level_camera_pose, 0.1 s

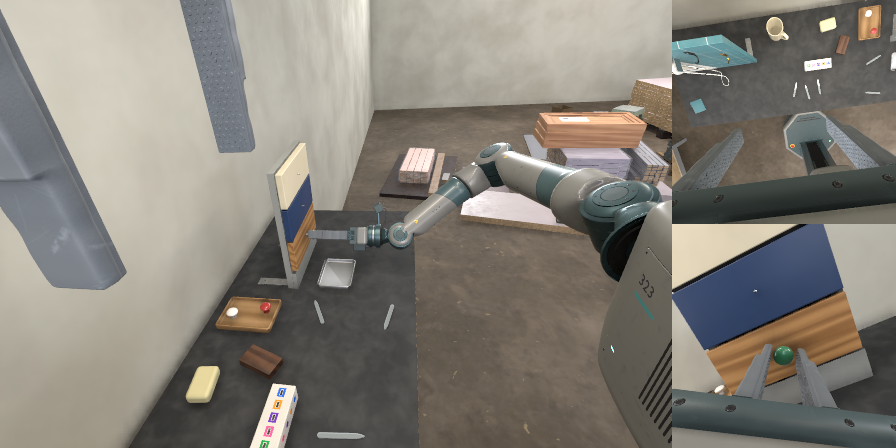R -113 581 920, -99 0 16, 14 54 83, 37. L -86 66 171, 0 100 0, 16 0 99, 128. Base. Camera 691, -4 51 86, 100 8 0
R472645480401500516514554583037 L479517293500600500516500599128 B500500500

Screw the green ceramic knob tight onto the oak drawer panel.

R472645480401500517517496599037
